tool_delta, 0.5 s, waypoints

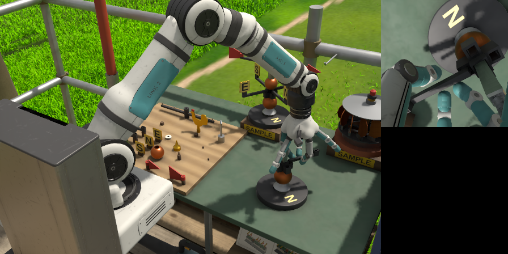R 292 773 1006, 5 100 -3, -36 5 93, 23, tips 0 -20 147, 112 -36 130, 11 16 147, -11 16 147, -111 -36 130. Base. Camera 901, -3 54 84, 100 5 0

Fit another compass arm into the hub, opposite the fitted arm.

R504505432500500497499t500500500i501499499m500500500r500500500l499500499 B500500500
